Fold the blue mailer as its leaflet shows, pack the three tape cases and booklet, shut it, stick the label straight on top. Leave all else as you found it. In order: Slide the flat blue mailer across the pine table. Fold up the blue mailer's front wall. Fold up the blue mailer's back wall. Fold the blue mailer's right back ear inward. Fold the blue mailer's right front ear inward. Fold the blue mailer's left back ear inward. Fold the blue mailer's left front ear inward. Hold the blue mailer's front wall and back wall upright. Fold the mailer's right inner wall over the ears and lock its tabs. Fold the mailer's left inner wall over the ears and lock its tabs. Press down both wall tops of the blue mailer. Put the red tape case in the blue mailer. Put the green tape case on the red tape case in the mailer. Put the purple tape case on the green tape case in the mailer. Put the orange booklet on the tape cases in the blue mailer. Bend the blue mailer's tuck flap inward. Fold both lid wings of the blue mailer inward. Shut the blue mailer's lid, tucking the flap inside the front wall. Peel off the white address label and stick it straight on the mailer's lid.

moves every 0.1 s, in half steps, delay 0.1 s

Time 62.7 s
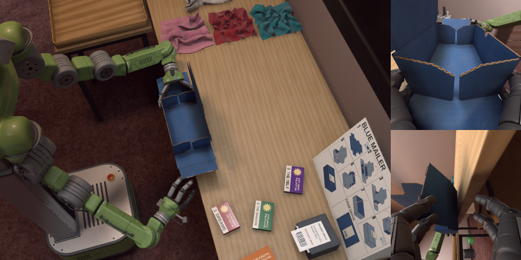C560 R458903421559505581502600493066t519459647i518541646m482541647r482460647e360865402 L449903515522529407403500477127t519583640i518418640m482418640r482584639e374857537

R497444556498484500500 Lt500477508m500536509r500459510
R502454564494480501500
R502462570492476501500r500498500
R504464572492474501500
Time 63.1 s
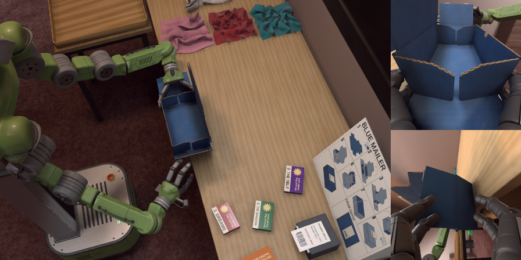C560 R457891434550508586502599490066t519459647i518541646m482541647r482460647e357861405 L449903515522529407403500477127t519583640i518418640m482418640r482584639e374857537

R504464572490474499500r500497500
R506472566478474500500
R509478559462474499500
R513484557452472498500
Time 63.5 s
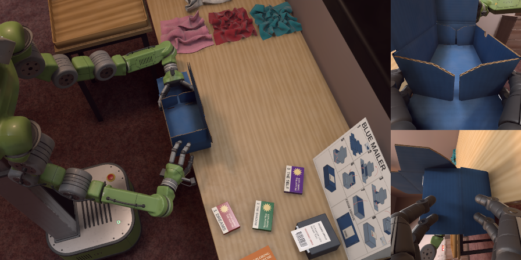C560 R458884449532518593504598480066t519459647i518541646m482541647r482459647e364858406 L449903515522529407403500477127t519583640i518418640m482418640r482584639e374857537

R513486553451472496500r500499500
R507492532468482497500
R501496510
hold
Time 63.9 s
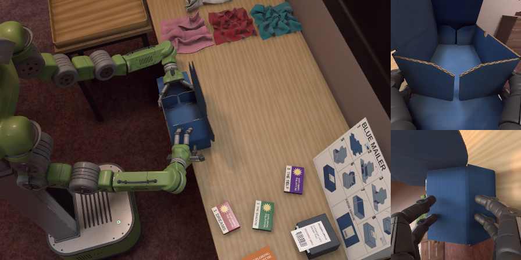C560 R461882459516546588512587452066t519459647i518541646m482542647r482458646e373852408 L450903515522529407403500477127t519583640i518418640m482418640r482584639e374857537

R498500500500502500500r500501500
Rm500498500
R498502502494500501500t500503500i500497500m500499500r500503500 Lt500483506i500528509m500527508r500469509
R499506512470496497500t500505500i500495500m500499500r500505500 Lt500494502i500509504m500509503r500490504
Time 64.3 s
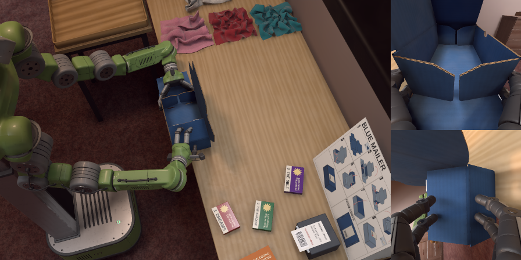C560 R461882459516547587512587451066t519459647i518541646m482542647r482458646e373851408 L449903515522529407403500477127t519583640i518418640m482418640r482584639e374857537

R500510522443492493500t500505500i500495500m500501500e512488525 Lt500501500i500499500m500499500r500501500e504496500
R500512524431492490500t500505500i500495500m500501500e515486535 Lt500501499i500499499m500499499r500501499
R500516520429494490500t500505500i500495500r500505500e516488539 Lt500501499m500499499r500501499e504494502
R499516516431496490500t500505500i500495500r500505500e518488545 Li500501500
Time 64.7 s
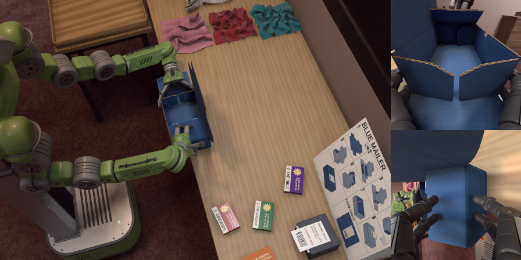C560 R461885463514573566518564425056t519464647i518536646m482542647r482460646e376849413 L449904515522529407403500477127t519585639i518415638m482415639r482586638e374857537

R501520512433498492500t500505500i500495500e520486546
R501524508441500491500t500505500i500495500r500505501e516492545 Lt500501500i500497499m500499500
R503526506449500489500t500505500i500495500 Lt500497502i500503502m500504503r500495503
R502526502463500487500t500505500i500495500r500500501 Lt500493505i500510506m500511506r500488506
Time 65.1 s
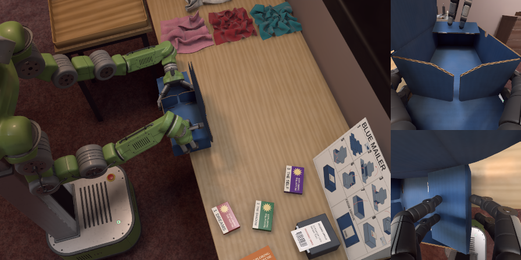C560 R462890465518595525523521405044t519470647i518530647m482542647r482463646e379846422 L449904515522529407403500477127t519586638i518414637m482415638r482586638e374857537

R502524498477500490500t500505500i500500501r500499500 Lt500491505i500514507m500513506r500487506
R501526494489500493500t500505500i500501500 Lt500495503i500509505m500509504r500491504
R503522494t500501500i500498500m500498500r500503500 Lt500498501i500504502m500504502r500496502
R505520491t500505498i500490497m500490499r500510498 Lt500499500i500501501m500501501r500499501
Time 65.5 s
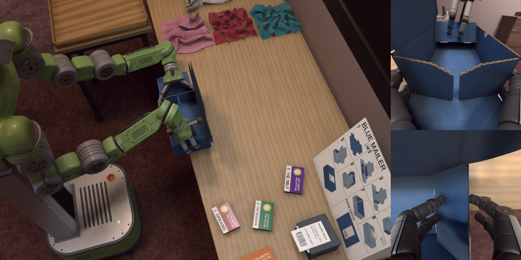C560 R463895464525597506523500403036t519477647i518529647m482542647r482464647e379848426 L449903515522529407403500477127t519584640i518415639m482416640r482584639e374857537

R505514491 Lt500501500i500499500m500499500r500501500
R505510491t500506499i500491498m500491499r500509499 Lt500501499i500499499m500498499r500502499
R503508494t500505499i500493499m500494499r500506499 Lt500502499i500499499m500498498r500502499
R503506494t500506499i500492499m500494499r500507499 Li500499499m500498498
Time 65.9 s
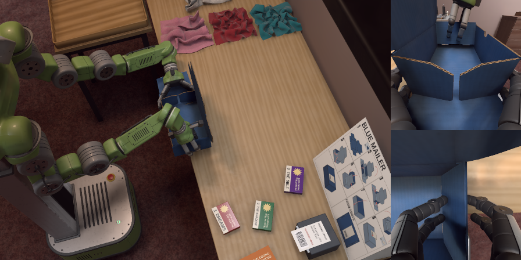C560 R464899463526596506524500403025t518480645i518521645m482533646r482473645e379850426 L449903515522529407403500477127t519586639i518413638m482414639r482586639e374857537

R501502492t500507498i500491498m500492499r500508498 L498498500t500499501m500501500r500499500
R501502492t500508498i500491498m500492499r500508498 L495498514502500500500t500501499m500500501r500500501
R499502492t500510498i500489498m500492499r500508499 L491498529506498501500t500502499i500499500m500498500r500502499
R499500492t500510497i500487496m500493498r500508498 L489496537508498501500
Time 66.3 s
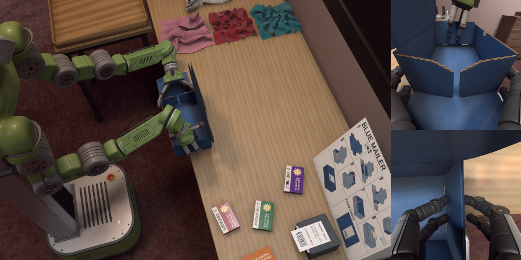C560 R465899462526596507524500403018t518483645i518517645m482525645r482480644e379850425 L449904516522530407403500477127t519587639i518412637m482413638r482586638e374856537

R499498494t500512496i500485495m500493498r500508498 L489494537508500501500
Rt500512496i500483494m500493498r500509497 L489486539510500503500m500500499
R498496498t500513495i500482493r500509497 L487480539514500505500
R498494498t500513495i500481493m500493498r500509497 L487476539518500504500
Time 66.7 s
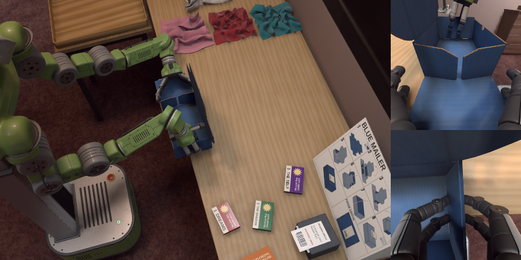C560 R465899461526596506523500403015t518486645i518517645m482519643r482484644e379850425 L447903525522536409403500476127t519589637i518411637m482411638r482589637e373854541

Rt500514494i500480492m500492498r500510496 L487474539518500504500
Rt500515494i500479492m500491498r500511496 L486472541518500504500
R498496500t500516493i500478491m500491497r500512495 L489472537516500505500
Ri500477490m500490496r500513494 L492484523510502503500
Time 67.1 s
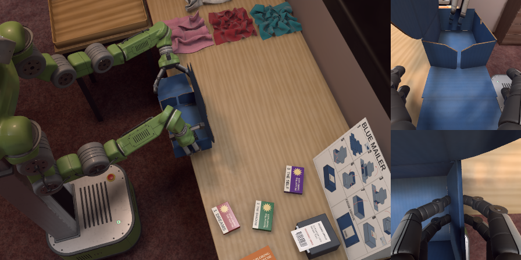C560 R465899461526596506523500403013t518486646i518515645m482517643r482485644e379850425 L445898535521549415403500476127t519589637i518411637m482412637r482589637e371852542

Rt501517491i500477489m500489496r500514494 L497494506504502502500
Rt501518491i500476489m500489496r500515494
hold
hold
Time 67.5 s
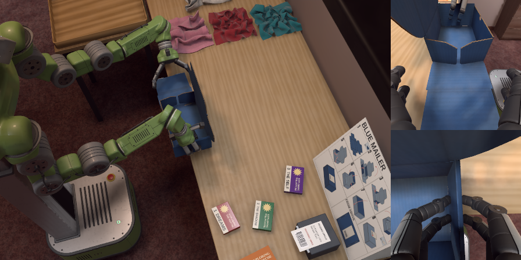C560 R465899461526596506524500403011t518487646i518514645m482516643r482486644e379850425 L444896538520553417403500477127t519589637i518411637m482411637r482589637e371850543

hold
hold
hold
R500496498
hold
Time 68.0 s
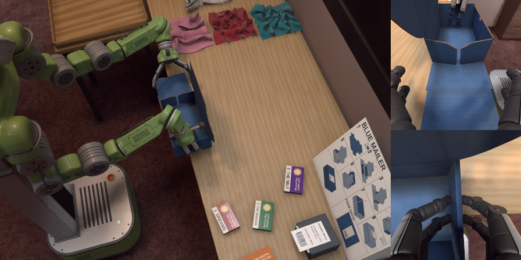C560 R465899461526596506524500403011t518487646i518514644m482516643r482486644e379850425 L444896538520553417403500477127t519589637i518411637m482411637r482589637e371850543

R498496498
R498496498
R498496498
hold
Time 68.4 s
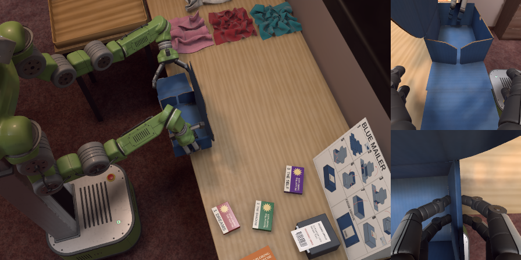C560 R465898461526596506524500403011t518487646i518514644m482516643r482486644e379849425 L444896538520553417403500477127t519589637i518411637m482411637r482589637e371850543

hold
R498496498
hold
R498496498
Rt500519490i500478490
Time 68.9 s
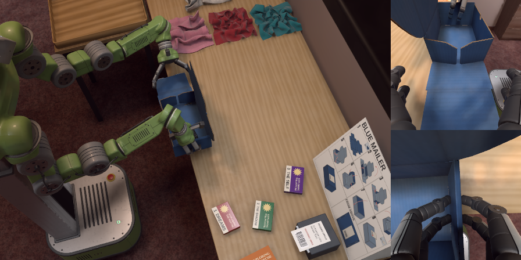C560 R465897461526596506524500403011t518487646i518514644m482516643r482486644e379849425 L444896538520553417403500477127t519589637i518411637m482411637r482589637e371850543

R500496498
hold
R498496498
hold
R498498498
hold
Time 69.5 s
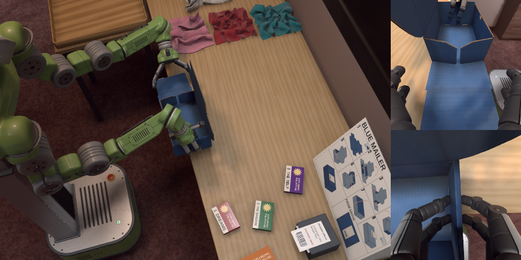C560 R465897461526596506523500403011t518487645i518514644m482516643r482486644e379849425 L444896538520553417403500477127t519589637i518411637m482411637r482589637e371850543

R498500498t500516492i500481492m500493498r500511495e502488500 Le502488502
R498512498t500513494i500485495m500498500r500507497e502492500
R498524498t501511495i500488496m500501501r500504498e502506500
R498530496t501510496i500490497m500503501r500501499
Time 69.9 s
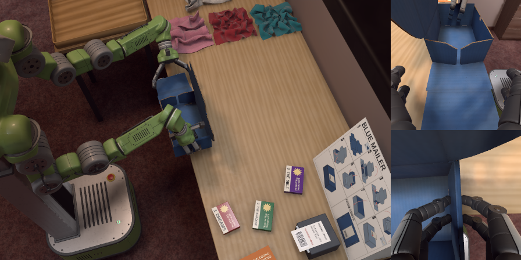C560 R465899461525597506523500403012t518487645i518514645m482517643r482486644e379848425 L444896538520553417403500477127t519589637i518411637m482411637r482589637e371848544

R498526496t501509496i499491498
R498534496i499490497m499500500r499500500
R498538498m500498499r500503499
R498530496
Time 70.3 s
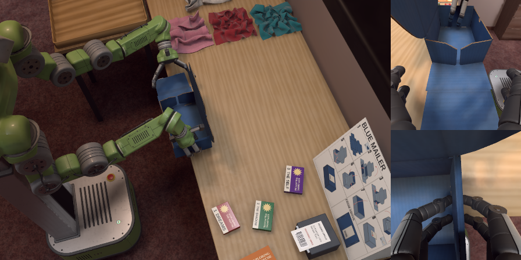C560 R465903461527596507524500403009t519489644i518515645m482519644r482486643e379850425 L444896538520553417403500477127t519589637i518411637m482411637r482589637e371849544

hold
Rt499505498i500490497m500500501r500500501
hold
Rt499507498i500487495m500497499r500503499
R498506498t500515493i500475488m500484493r500515492
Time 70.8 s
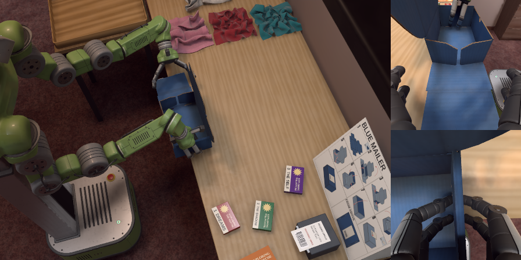C560 R465904461527596507523500403009t519490643i518514645m482518644r482488643e378851425 L444896538520553417403500477127t519589637i518411637m482411637r482589637e371849544

R498500498t500521489i500467482m500476488r500523487
R496498498i500467482
R498496498t500517491i500474487m500486494r500514493
R498496498t500512494i500481492m500494498r500507497
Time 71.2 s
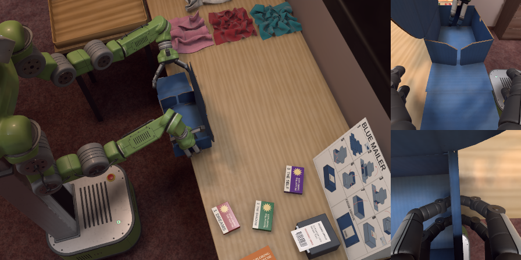C560 R465904461526596506523500403003t519492643i518511643m482513642r482493641e378850425 L444896538520553417403500477127t519589637i518411637m482411637r482589637e371849544

R498496498
R498496498m500493497r500508496
Ri500480491
R498496498
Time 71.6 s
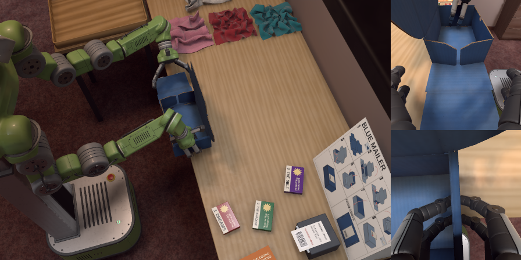C560 R465904461526596506523500403004t519492643i518511644m482513642r482492641e379850425 L444896538520553417403500477127t519589637i518411637m482411637r482589637e371849544

hold
Rt500515492i500477488m500489495r500512494
Rt500517490i500473485m500485493r500516491
R500500498i500474485 Lt500496503i500503502m500501501r500497502
R500506498t500511494i500482491m500494497r500508496 Lt500491506i500508506m500506505r500492506
